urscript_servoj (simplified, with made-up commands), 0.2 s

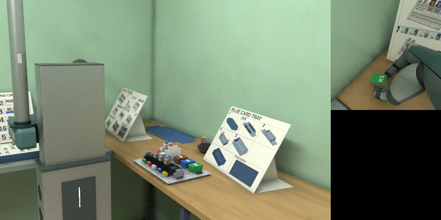R joints 32 72 72 -17 62, 723 -373 26, 68 20 -70, 23 -97 -5, 9, tips 15 30 125, 15 64 126, 7 44 70. Torso joints 679. Base. Camera -1361 367 556, 83 -52 -19, -53 -85 2
servoj([0.5609, 1.2537, 1.2560, -0.3037, 1.0746])
rq_move(231)
set_thumb([0.015, 0.030, 0.125])
set_index([0.015, 0.064, 0.126])
set_middle([0.007, 0.044, 0.070])
set_torso([0.679])
set_base([0.000, 0.000, 0.0000])

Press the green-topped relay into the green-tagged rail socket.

servoj([0.5607, 1.2560, 1.2546, -0.3047, 1.0743])
rq_move(209)
set_thumb([0.015, 0.023, 0.125])
set_index([0.015, 0.071, 0.126])
set_middle([0.006, 0.043, 0.071])
set_base([0.000, 0.000, 0.0001])
